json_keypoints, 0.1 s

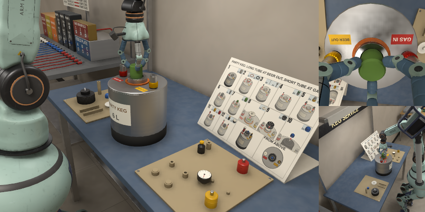R 351 52 266, 0 0 -100, 36 93 0, 39, tips 0 -27 146, 25 13 146, -24 14 146. Base. Camera -136 -755 556, 53 73 -43, 81 -59 1
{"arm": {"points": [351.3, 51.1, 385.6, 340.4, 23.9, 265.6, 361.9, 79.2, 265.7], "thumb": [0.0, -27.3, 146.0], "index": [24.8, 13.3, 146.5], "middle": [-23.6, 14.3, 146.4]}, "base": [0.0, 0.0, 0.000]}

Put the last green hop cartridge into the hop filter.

{"arm": {"points": [351.4, 51.3, 371.2, 343.2, 30.8, 251.2, 359.4, 72.4, 251.2], "thumb": [0.0, -19.0, 143.0], "index": [12.0, 7.2, 141.3], "middle": [-11.4, 8.1, 141.7]}}
